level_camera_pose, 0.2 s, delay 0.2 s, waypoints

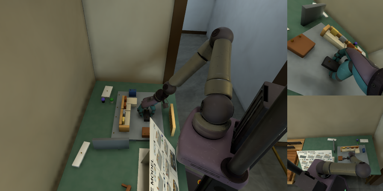R 54 851 746, -1 100 0, -100 -1 -2, 43, tips 15 18 124, 24 76 125, 6 76 126, -10 41 65, -21 39 59. Base. Camera 889, 3 68 73, 100 -4 0
R514713436499600500400499498043t500500500i500500500m500500500r500500500l500500500 B500500500

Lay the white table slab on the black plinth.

R514712436m500501500r500500502 B500499500
